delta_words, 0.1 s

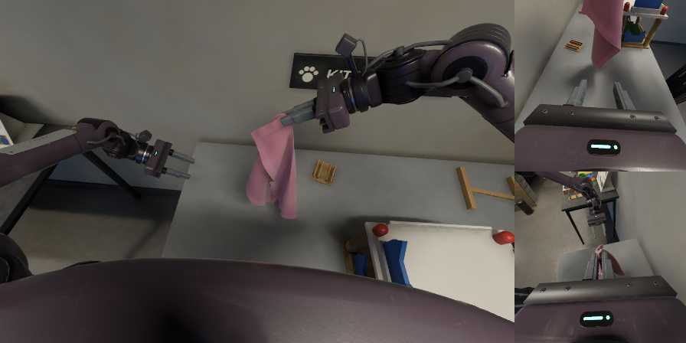R 65 325 334, -82 56 14, 21 6 98, 6. L -229 591 374, 87 49 -8, -9 0 -100, 50. Base. Camera 879, 0 85 52, 100 0 0

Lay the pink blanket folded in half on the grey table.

R right 1 up 1 near 3 tipaway 2 ccw 3 tipright 1 open 1 L right 3 up 2 tipright 1 B500500500
